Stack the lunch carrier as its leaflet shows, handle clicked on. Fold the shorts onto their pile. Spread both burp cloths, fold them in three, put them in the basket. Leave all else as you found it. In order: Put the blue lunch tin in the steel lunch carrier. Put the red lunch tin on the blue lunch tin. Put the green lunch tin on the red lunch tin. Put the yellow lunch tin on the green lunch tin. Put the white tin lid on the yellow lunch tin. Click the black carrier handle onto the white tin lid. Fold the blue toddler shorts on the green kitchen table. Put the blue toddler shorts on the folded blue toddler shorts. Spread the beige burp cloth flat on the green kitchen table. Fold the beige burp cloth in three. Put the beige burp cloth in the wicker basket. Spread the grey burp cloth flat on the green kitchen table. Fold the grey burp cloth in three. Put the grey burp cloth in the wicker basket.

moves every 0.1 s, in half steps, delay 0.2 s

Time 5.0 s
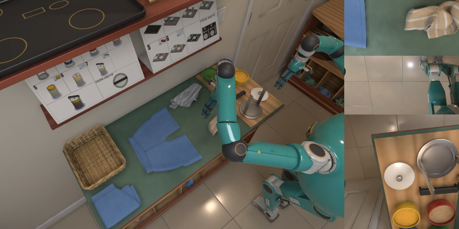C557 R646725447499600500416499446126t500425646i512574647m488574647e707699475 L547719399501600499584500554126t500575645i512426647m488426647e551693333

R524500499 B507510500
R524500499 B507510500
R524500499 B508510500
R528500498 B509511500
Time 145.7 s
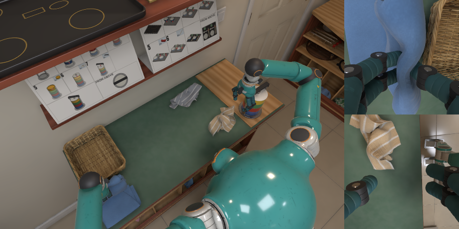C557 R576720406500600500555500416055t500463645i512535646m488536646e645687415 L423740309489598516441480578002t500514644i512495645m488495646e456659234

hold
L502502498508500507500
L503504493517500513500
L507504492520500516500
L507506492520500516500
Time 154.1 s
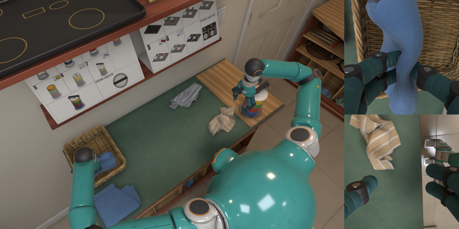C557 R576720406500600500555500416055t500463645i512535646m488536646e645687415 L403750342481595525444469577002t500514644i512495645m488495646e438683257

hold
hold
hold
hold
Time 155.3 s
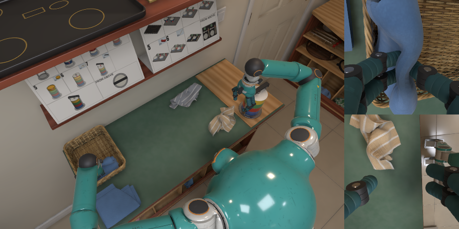C557 R576720406500600500555500416055t500463645i512535646m488536646e645687415 L406757337481595525444469577002t500514644i512495645m488495646e439683253

L518512471
L518512471
L520510469502500502500
L520510469
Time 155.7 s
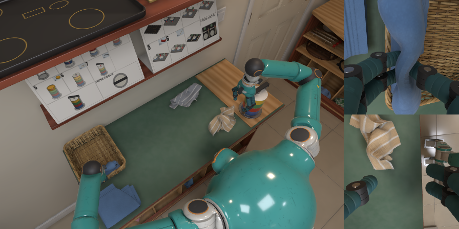C557 R576720406500600500555500416055t500463645i512535646m488536646e645687415 L410761331481595525444468576002t500514644i512495645m488495646e441681248

L518510469
L518510469500500500500
L518510469502500502500
L520510469
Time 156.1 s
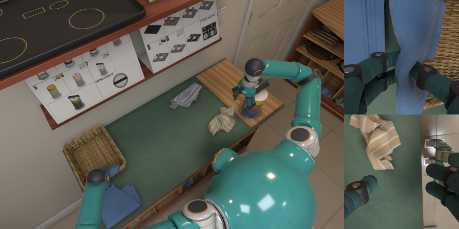C557 R576720406500600500555500416055t500463645i512535646m488536646e645687415 L414763324480594527444467576002t500514644i512495645m488495646e444677242

L520512469
L518512471500500500500
L518512471500500502500
L518514471
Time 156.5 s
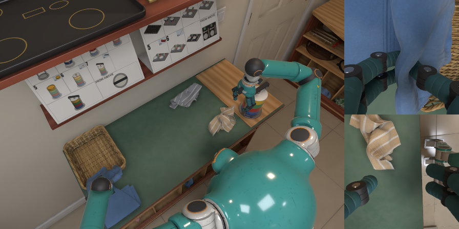C557 R576720406500600500555500416055t500463645i512535646m488536646e645687415 L418765318480594528444466576002t500514644i512495645m488495646e447674238

L517514474502500502500
L517514474
L517514474
L519514473502500500500
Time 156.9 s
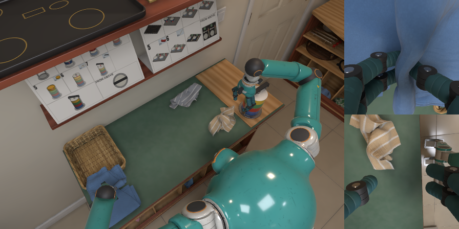C557 R576720406500600500555500416055t500463645i512535646m488536646e645687415 L422768312478593529445464575002t500514644i512495645m488495646e449670235

L516514472502500502500
L517514474
L517512476
L515512476
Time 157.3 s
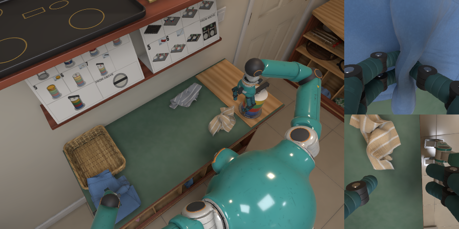C557 R576720406500600500555500416055t500463645i512535646m488536646e645687415 L426771306478593530445462574002t500514644i512495645m488495646e451668233

L515512476
L515512476
L515512476
L515512476
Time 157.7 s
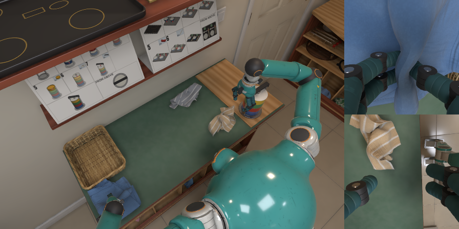C557 R576720406500600500555500416055t500463645i512535646m488536646e645687415 L429774301478593530445462574002t500514644i512495645m488495646e453666232

L513512477
L512510479
L508506488
L503502495
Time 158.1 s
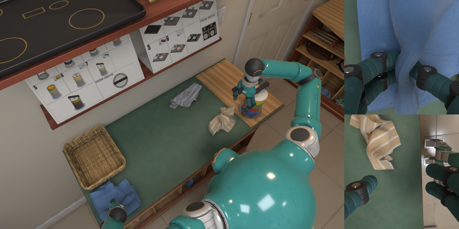C557 R576720406500600500555500416055t500463645i512535646m488536646e645687415 L432776296478593530445462574002t500514644i512495645m488495646e454665231

hold
hold
hold
hold
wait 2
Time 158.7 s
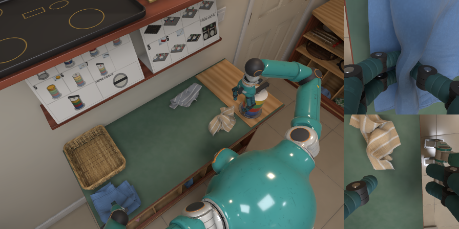C557 R576720406500600500555500416055t500463645i512535646m488536646e645687415 L433777295478593530445463574002t500514644i512495645m488495646e454664231

L502502498495500497500
L503504495490500494500
L503504495488500492500
L505504495488500492500
L505502495
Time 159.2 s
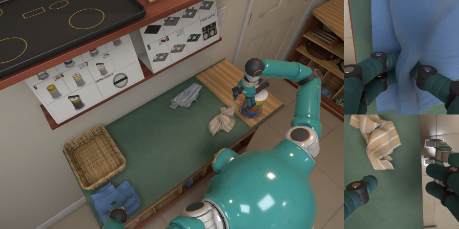C557 R576720406500600500555500416055t500463645i512535646m488536646e645687415 L434777294481595525444469576002t500514644i512495646m488495646e454665232

Li500521488
hold
hold
L500502498498500498500t500473485
L502502498497500497500t500484492i500509494m500510494
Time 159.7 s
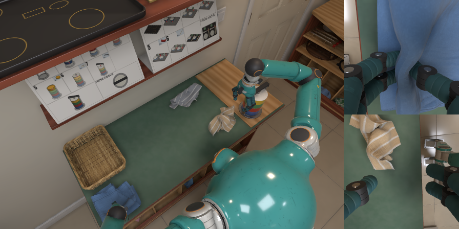C557 R576720406500600500555500416055t500463645i512535646m488536646e645687415 L434777293483596523443472577002t500514644i512494646m488495646e453665232

L502502498497500497500t500507499i500486500m500486500
Lt500523501i500470501m500470501
L502500498498500498500t500527502i500468501m500467501
L502498498495500497500t500524501i500475500m500474500
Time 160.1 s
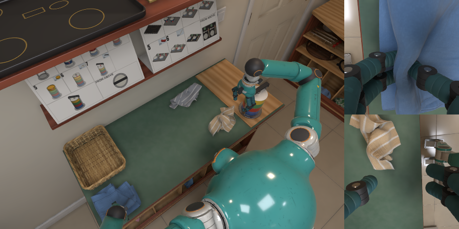C557 R576720406500600500555500416055t500463645i512535646m488536646e645687415 L434778293485597521443474578009t500515643i512489645m488490646e453666232

Lt500510500i500489499m500489499
L500500500498500498500t500502500i500498500
L500500500498500498500m500501500
L500500500498500498500
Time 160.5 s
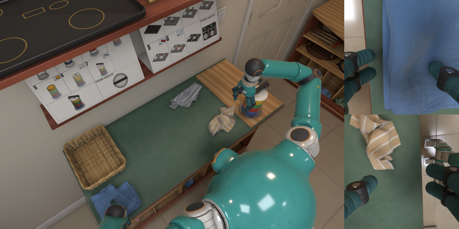C557 R576720406500600500555500416055t500463645i512535646m488536646e645687415 L435778292486597519442477578062t500541645i512461646m488461646e453666232

L502500500498500498500t500499500
L502500498497500497500
L502498498497500497500
L500498500498500498500
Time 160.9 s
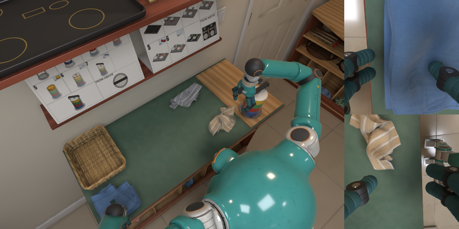C557 R576720406500600500555500416055t500463645i512535646m488536646e645687415 L435778292487598517442479579060t500539645i512462647m488462646e453666232

L500500500498500498500
L502500498498500498500
hold
hold
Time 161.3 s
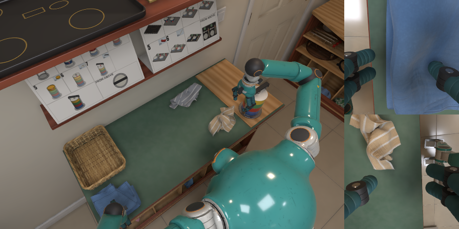C557 R576720406500600500555500416055t500463645i512535646m488536646e645687415 L435777292489598515441482579060t500539645i512462647m488462646e453666232

hold
L502482498495500497500
L503464495493500495500
L503456497493500495500
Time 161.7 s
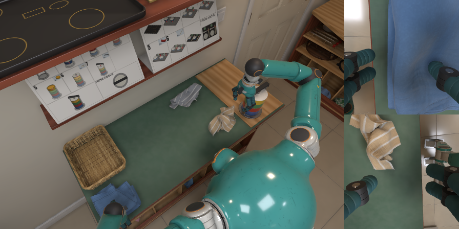C557 R576720406500600500555500416055t500463645i512535646m488536646e645687415 L435776291490599513441484579060t500539645i512462647m488462646e453666232

L502456500493500495500
L496452509495502495500e510494490
L490446519495502495500
L486442530495502495500
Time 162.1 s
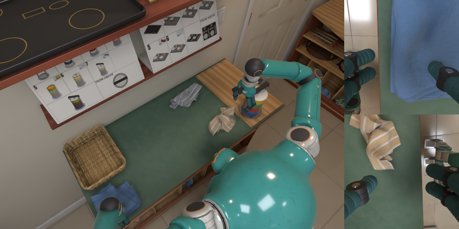C557 R576720406500600500555500416055t500463645i512535646m488536646e645687415 L435766292493599508441489580060t500539645i512462647m488462646e456662230

L484440538495504495500
L482436541495504497500
L482436539495504497500
L482438539495504497500
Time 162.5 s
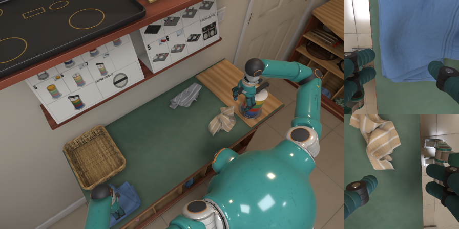C557 R576720406500600500555500416055t500463645i512535646m488536646e645687415 L432752299497600505443494582060t500539645i512462647m488462646e454664231

L482440539495502495500
L485450532495502497500
L489464523498502498500
L493480514
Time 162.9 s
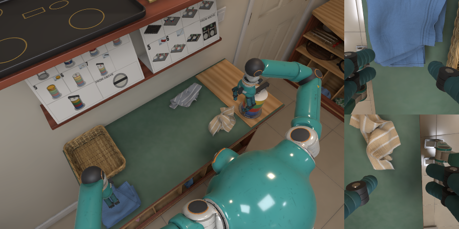C557 R576720406500600500555500416055t500463645i512535646m488536646e645687415 L428740307499600501445499584060t500539645i512462647m488462646e450668236

hold
L500498500
hold
R500502500t500504500i500496500m500496500 L503500503t500496500i500504500m500504500
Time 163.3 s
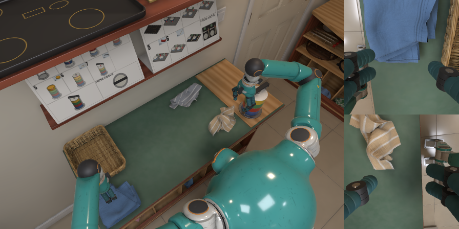C557 R576720406500600500555500416055t500463645i512535646m488536646e645687415 L427737309500600501445499584060t500539645i512462647m488462646e449669237

R500510502500502500500t500505500m500495500 L520504516t500495500i500505500m500505500
R498518502500504500500i500496500e507496496 L540506534500498500500i500505500m500505500
R498520502500506500500t500507499i500495500m500495500e509490496 L558506549t500495500i500505500m500505500
R498520502500506500500t500501500i500498500m500499500e509492496 L568506559500496500500m500503500
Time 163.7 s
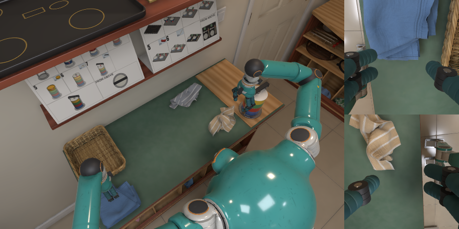C557 R576722406500600500553500415048t500467645i512532646m488532646e646687414 L432738312500600501445499583052t500535645i512466647m488466646e447670240

R498524502500506500500t500511498i500492499m500492499e505496497 L573508562500496498500t500486497i500511498m500511498
R499524504500506500500t500498500i500501500m500501500e509496496 L574506566500496500500t500496499i500504499m500504499
R499528504500506500500m500501500e509496496 L576510565t500501500i500499500m500499500
R499530504500508500500t500494501e508502498 L578508565500496498500t500506502m500496501
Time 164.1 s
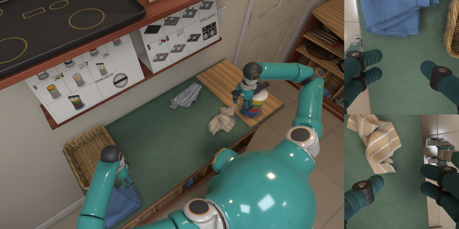C557 R576727407501600500549499413036t500474644i512527646m488527646e648686414 L447739326499600500443499582035t500526644i512474646m488474645e440678251

R497532505500508502500e506508499 L577508563500496498500e481530588
R497534505500508502500 L575510563500496500500
R499532504500508500500 L576506565502496500500
R499534504500508500500 L576508565500496498500
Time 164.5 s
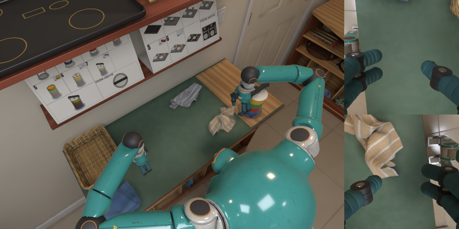C557 R575734408500600500544500410045t500468645i512530646m488530646e649687413 L464741340499600500441500580044t500532646i512470646m488470646e436685271

R499534504500508500500 L576508565500496500500
R499534504500508500500 L575508563500496500500
R497534505500510500500 L575508563
R499536504500510500500 L578508565502496500500
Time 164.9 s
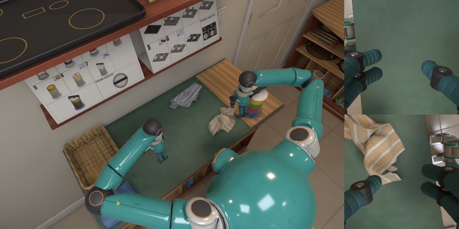C557 R575741409500600500539500408045t500468645i512530646m488530646e649691413 L480743354499600500438500579045t500532646i512470646m488470646e438691294

R499534504500508502500 L578510565502496500500
R499534504500508500500 L577512561500496498500
R497534505500508500500 L577516561
R497534505500508500500 L575522559502498500500
